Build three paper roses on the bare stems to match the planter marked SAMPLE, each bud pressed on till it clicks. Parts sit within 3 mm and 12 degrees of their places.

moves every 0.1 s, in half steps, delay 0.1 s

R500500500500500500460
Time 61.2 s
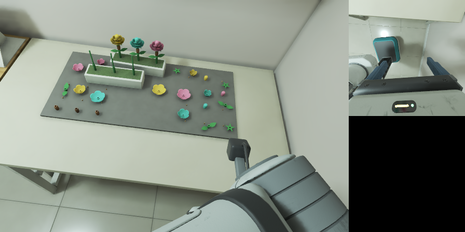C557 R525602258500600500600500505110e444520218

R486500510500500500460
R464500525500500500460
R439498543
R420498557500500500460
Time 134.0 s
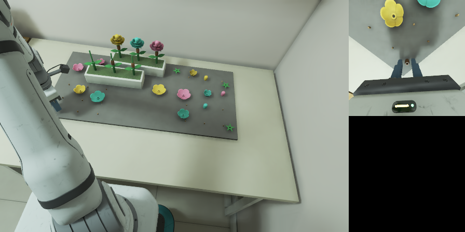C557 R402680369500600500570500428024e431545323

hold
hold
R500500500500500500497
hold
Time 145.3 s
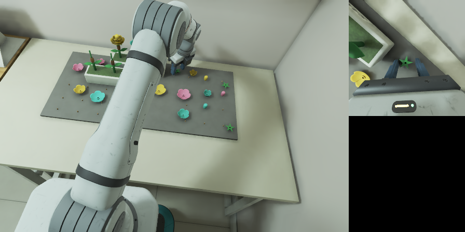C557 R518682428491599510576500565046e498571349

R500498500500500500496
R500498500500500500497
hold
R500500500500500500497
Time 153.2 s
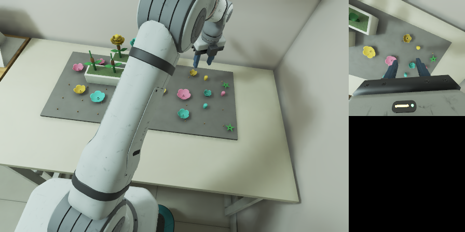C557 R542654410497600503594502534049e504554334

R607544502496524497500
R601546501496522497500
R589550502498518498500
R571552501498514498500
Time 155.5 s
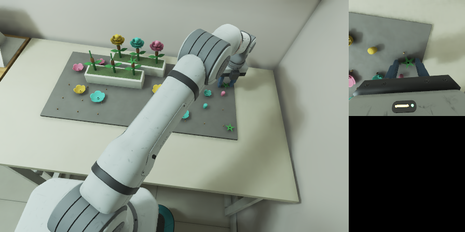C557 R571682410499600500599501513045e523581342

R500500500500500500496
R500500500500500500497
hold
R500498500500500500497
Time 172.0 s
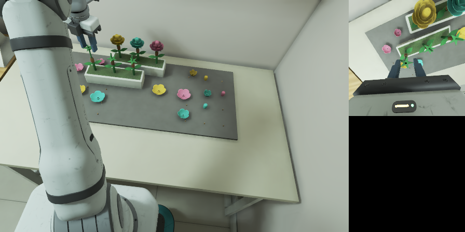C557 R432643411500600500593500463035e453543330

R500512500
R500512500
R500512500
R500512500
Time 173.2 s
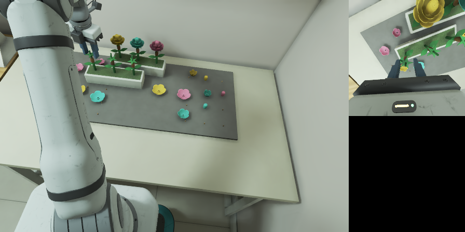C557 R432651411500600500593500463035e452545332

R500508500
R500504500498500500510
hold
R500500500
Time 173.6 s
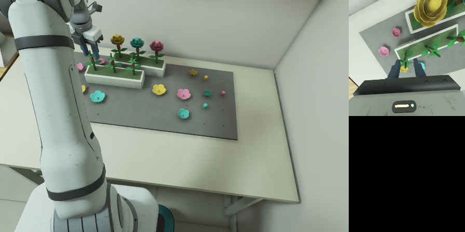C557 R432652411500600500593500463035e452546333

hold
hold
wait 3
R500478500
R502456498500500500523
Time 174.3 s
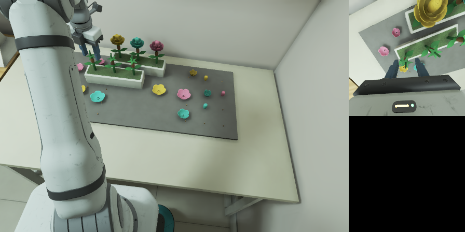C557 R432653411500600499593499463045e452546333

R509432497502496500500
R521424495500492500500
R552430490500488500500
R583450485500484500500
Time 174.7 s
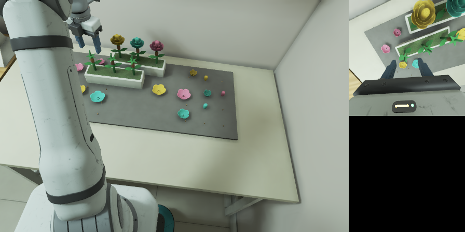C557 R434641411500600500594500466063e454542329

R606474480500480500500
R613492479500478500500
R615506479498478500500
R615514477498478500500
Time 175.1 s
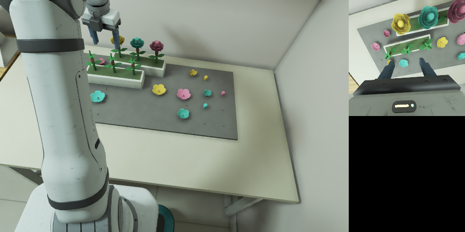C557 R453634407500600500598500478068e463536323

R613522477500476500500
R611526479500476500500
R611530479500476498500
R608536480500476498500
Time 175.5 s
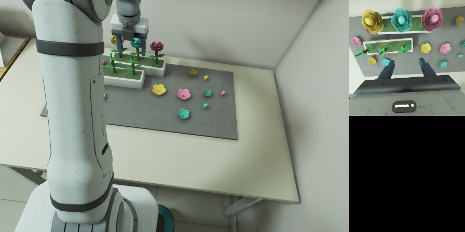C557 R476638403499600500600501495068e472535321

R606540480500476498500
R604544480500476500500
R604550480500476500500
R602556481500478498500
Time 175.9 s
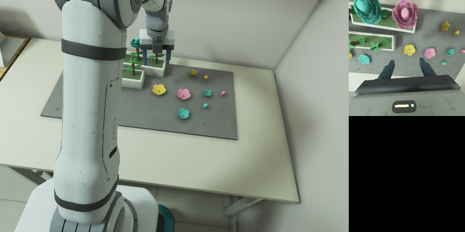C557 R497646399499600500599501511068e481537322

R596562482500478498500
R588570483500480498500
R571574485500482500500
R552574490500486500500
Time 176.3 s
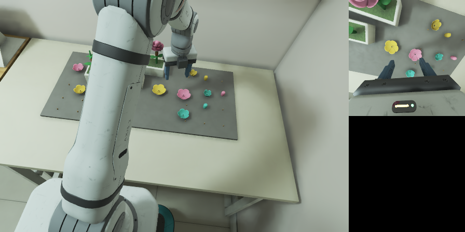C557 R517659395499600500596501527068e492542326

R529560494500490498500
R512544498
R502522500500498498500
hold
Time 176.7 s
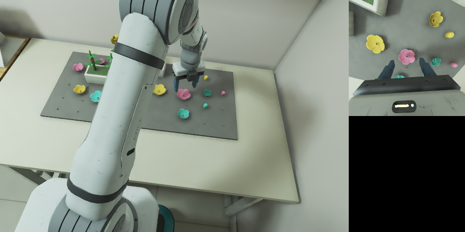C557 R524671394500600500594500534068e497548331

R500500500
hold
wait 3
R498514498
R498530498
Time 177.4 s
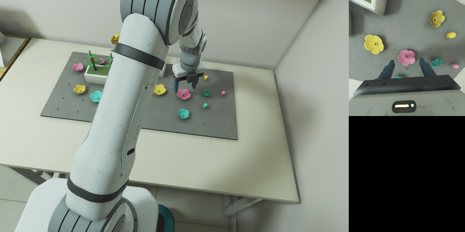C557 R524672394500600500594500534068e497549332

R498538498
R500532498500500500497
R500524498
R500518498
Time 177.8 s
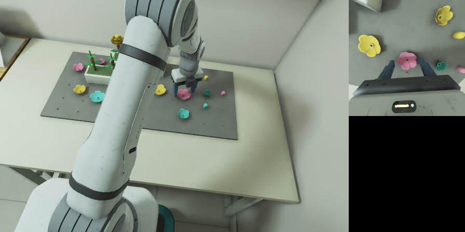C557 R524679393500600500594500534065e499552334

hold
hold
R500500500
R500500500500500500497
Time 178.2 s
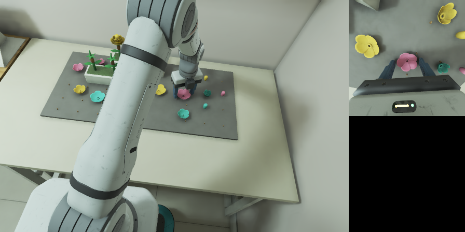C557 R524681393500600500594500534065e499553335

R500500500500500500496
R500500500500500500497
hold
R500500500500500500497
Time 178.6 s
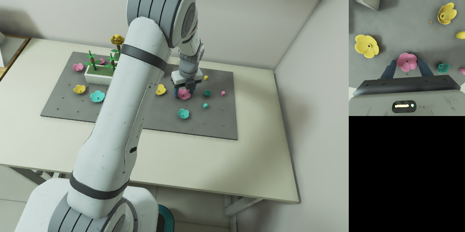C557 R524681393500600500594500534059e499553335

hold
R500498500500500500497
hold
R500500500
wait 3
R498476500
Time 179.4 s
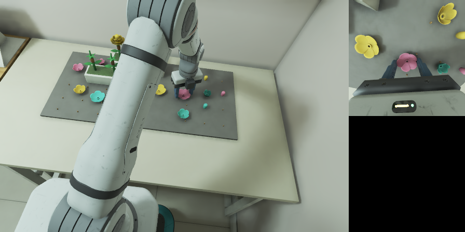C557 R524681393500600500594500534055e499553336

R494450501500504500500
R475422506500510500500
R454410511500514500500
R434406518500518500500
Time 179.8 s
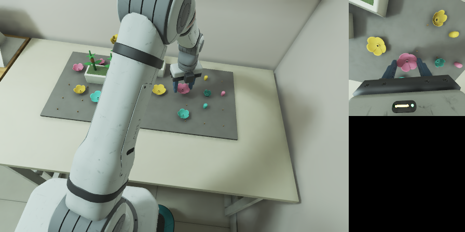C557 R521670394500600500595500530055e496549332

R424408521500520502500
R417414524500522502500
R413420525500522500500
R407426526500522500500
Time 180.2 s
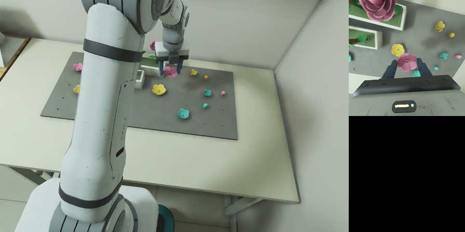C557 R506652398500600500599500516055e487540326

R405430528500522500500
R401438527500522502500
R398446529500520502500
R403472525500518502500
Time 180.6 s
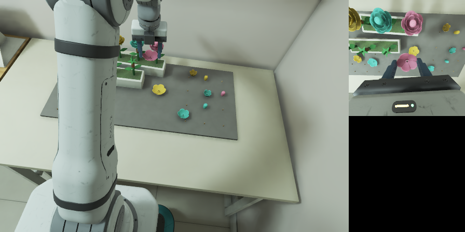C557 R486639404500600500600500501055e477536322

R413496523500514500500
R445520516500510500500
R474530508
R496524501
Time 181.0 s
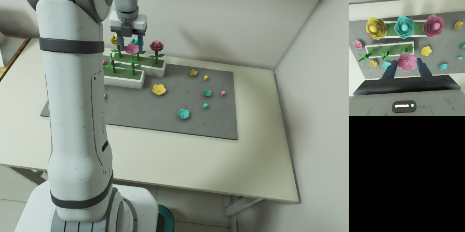C557 R471639408500600500600500492055e470537324

hold
hold
hold
hold
hold
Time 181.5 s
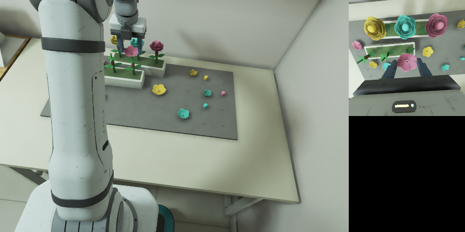C557 R471641408500600500600500492055e470538326

hold
R500502500
R500504500
R500508500
R500512500
R500512500
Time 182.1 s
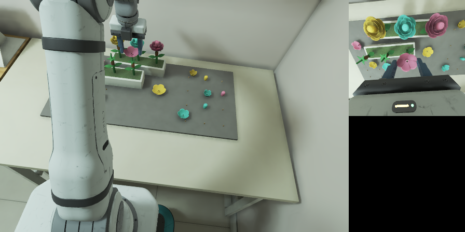C557 R471642408500600500600500492055e470538326

R500512500
R500510500
R500512498
R500512500
